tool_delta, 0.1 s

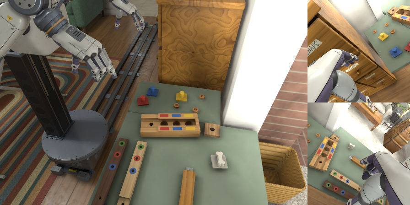R -173 352 499, 0 100 0, 97 0 -23, 80, tips 15 -12 123, 17 106 124, 4 61 109, -12 62 113, -26 76 109. L -123 438 965, 0 100 0, -97 0 23, 96, tips 15 12 123, 21 -106 124, 4 -106 125, -13 -107 122, -28 -104 102. Camera 693, -1 68 73, 100 2 0

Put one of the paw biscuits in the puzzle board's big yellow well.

R500500500500500500491t500500500i498500500m502483470r503478457l505462455 L500500500
